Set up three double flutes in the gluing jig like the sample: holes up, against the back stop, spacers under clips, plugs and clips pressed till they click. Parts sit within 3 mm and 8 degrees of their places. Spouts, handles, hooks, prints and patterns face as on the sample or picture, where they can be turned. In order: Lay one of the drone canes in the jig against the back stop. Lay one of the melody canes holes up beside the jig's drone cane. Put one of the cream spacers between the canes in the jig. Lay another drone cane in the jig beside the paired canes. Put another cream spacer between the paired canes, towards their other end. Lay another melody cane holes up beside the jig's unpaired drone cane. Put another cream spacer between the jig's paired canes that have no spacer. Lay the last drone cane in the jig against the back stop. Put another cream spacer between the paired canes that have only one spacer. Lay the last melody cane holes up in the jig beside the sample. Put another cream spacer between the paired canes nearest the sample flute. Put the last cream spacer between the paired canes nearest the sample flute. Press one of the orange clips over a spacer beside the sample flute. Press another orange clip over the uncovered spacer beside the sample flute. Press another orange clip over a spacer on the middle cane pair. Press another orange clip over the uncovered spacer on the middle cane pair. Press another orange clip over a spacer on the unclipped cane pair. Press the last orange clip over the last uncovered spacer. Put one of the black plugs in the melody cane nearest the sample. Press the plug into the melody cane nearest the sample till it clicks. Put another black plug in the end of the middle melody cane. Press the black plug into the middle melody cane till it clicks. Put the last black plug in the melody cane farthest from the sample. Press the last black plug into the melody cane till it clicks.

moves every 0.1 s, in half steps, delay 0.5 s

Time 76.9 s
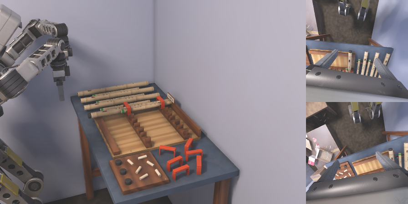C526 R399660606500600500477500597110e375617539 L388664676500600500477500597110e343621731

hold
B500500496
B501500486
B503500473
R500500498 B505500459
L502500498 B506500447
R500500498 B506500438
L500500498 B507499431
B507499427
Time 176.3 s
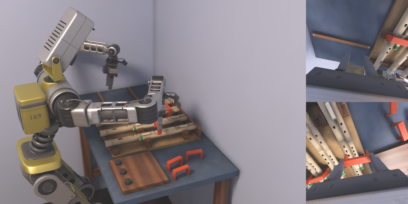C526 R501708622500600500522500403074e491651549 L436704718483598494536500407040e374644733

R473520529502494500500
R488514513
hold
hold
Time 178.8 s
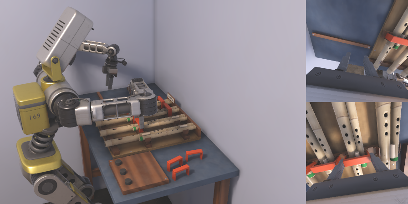C526 R480721644501600500536500407074e491656574 L436703718484598494536500407040e374644733

R500500500
hold
hold
hold
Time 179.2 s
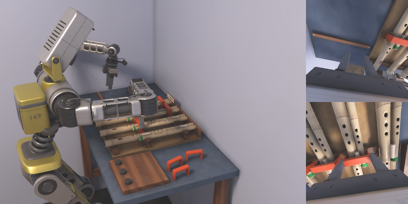C526 R480721644501600500536500407074e491656574 L436703718484598494536500407040e374644733

R500500500500500500513
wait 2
R500490500
R500476500
R507454491498512500500
R515436478498526498500
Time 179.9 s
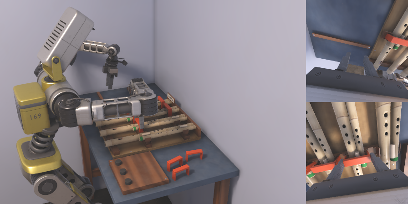C526 R480721644501600500536500407077e491656573 L436703718484598494536500407040e374644733

R530438453498538496500
R545454427499544494500
R554474412499544494500
R557488408496542496500
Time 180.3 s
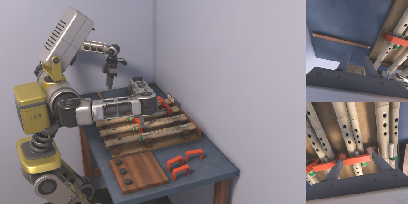C526 R480719644501600500535500407087e491655573 L436704718484598494536500407040e374644733

R557496406496540496500
R559498406498538496500
R559500406499536494500
R557500406497536494500e478500425
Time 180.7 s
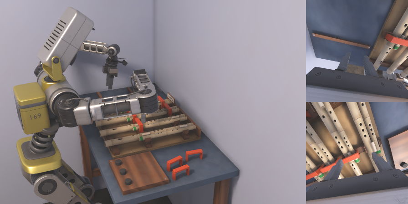C526 R486706634504600499511498401087e492648563 L436704718484598494536500407040e374644733

R557502406496538496500e476500431
R557506406498540496500
R557516408499542494500
R555526410497544494500
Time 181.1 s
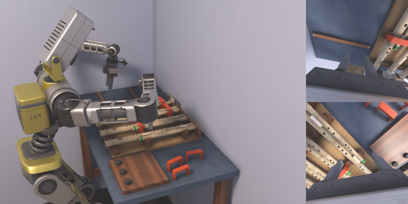C526 R499704614507600496480497402087e490648544 L436704718484598494536500407040e374644733

R545544425497546494500
R535562442497544494500
R520562466499534494500
R508550485498522496500
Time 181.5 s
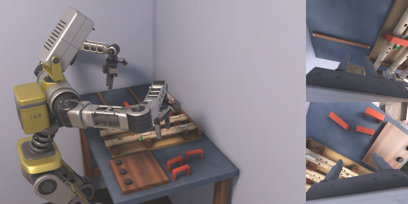C526 R511705594509599493453498412087e485649529 L436704718484598494536500407040e374644733

R500528498498510498500
R500510502
R500502500500500500500
R500500500
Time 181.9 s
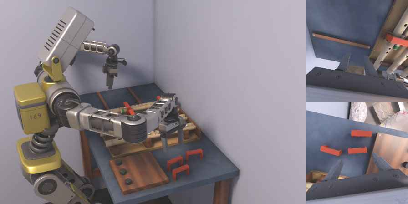C526 R520712579510599488430499429087e481654521 L436704718484598494536500407040e374644733

hold
R500508500
R500520500
R500530500500502500500
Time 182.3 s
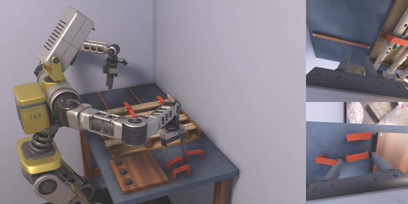C526 R522721576510598486420500440087e481656521 L436704718484598494536500407040e374644733

R500532502
R500528500e502502504
R502520500
R500512500
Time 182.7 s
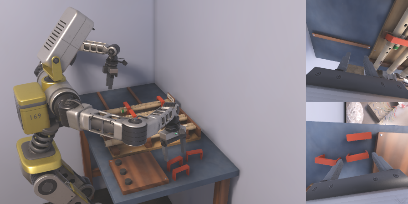C526 R522722575510598486420500440087e481656521 L436704718484598494536500407040e374644733

hold
hold
hold
R500500500502500500475
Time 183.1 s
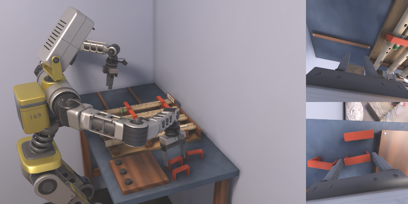C526 R522728576510598486420500440087e482658522 L436703718484598494536500407040e374644733

hold
R500500500500500500500
hold
hold
hold
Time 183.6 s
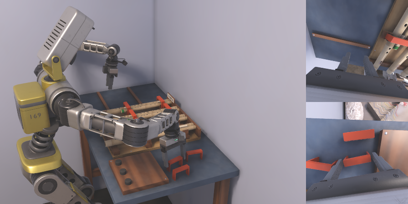C526 R522730576510598486420500440087e482658522 L436704718483598494536500407040e374644733

R500494500
R500480500500496500500
R502460504500490500500
R502436514500476500500
R502422532500464500500
R503428561500456500500
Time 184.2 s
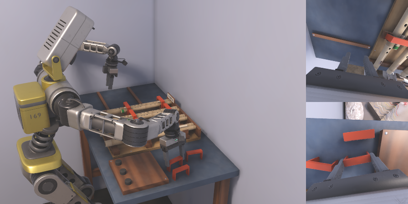C526 R522730576510599486420500440074e482658522 L436704718484598494536500407040e374644733

R506444587500452500500
R506464603500454500500e532476574
R508480610500456500500
R508490610500460500500
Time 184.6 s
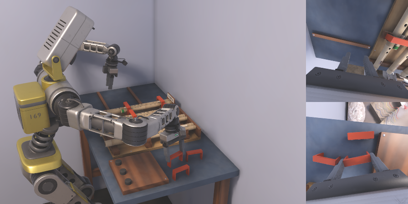C526 R522721577512599487425500433074e481656522 L436704718484598494536500407040e374644733

R505498611500462500500
R505500611500462498500
R507500614502462498500
R507500612502464500500
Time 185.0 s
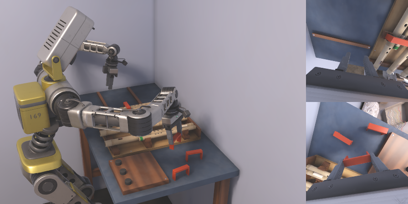C526 R523709594515599492452500412074e486651532 L436704718484598494536500407040e374644733

R505502611500464500500
R505502611500462498500
R506504609502462498500
R506508603502462500500
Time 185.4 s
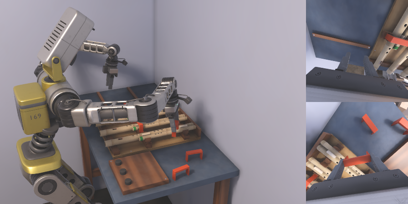C526 R524708615516599495476499403074e491650552 L436703718484598494536500407040e374644733

R504514589500466500500
R503520561500472498500
R504520533502482498500
R505512511502492498500
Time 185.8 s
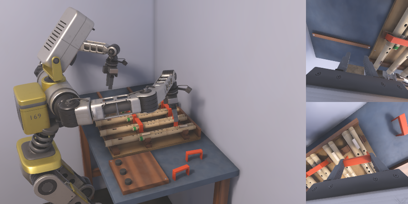C526 R526708639517599500504499400074e491651574 L436704718484598494536500407040e374644733

hold
hold
R500514500
R500530500498500502500
